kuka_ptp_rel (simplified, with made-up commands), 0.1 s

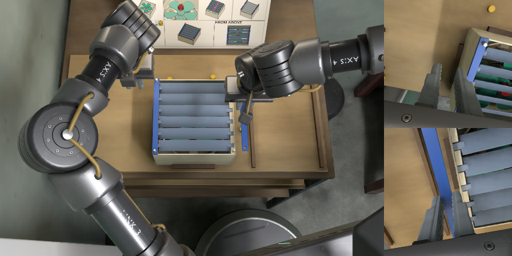R joints 128 -8 -118 94 -53 35 -151, 468 37 180, 0 0 -100, 25 97 0, 13. L joints 123 27 -123 85 -76 30 -52, 584 288 198, 0 0 -100, -25 -97 0, 19. Torso joints 725. Base. Camera 168 260 1045, 30 -9 -95, -25 -97 1

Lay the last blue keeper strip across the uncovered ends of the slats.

R: PTP_REL {A1 -0.48, A2 -0.60, A3 -0.17, A4 -0.73, A5 0.13, A6 -0.16, A7 -0.02}
R: GRIP(0.0)
L: PTP_REL {A1 0.06, A2 -0.12, A3 0.10, A4 0.13, A5 -0.06, A6 -0.02, A7 0.23}
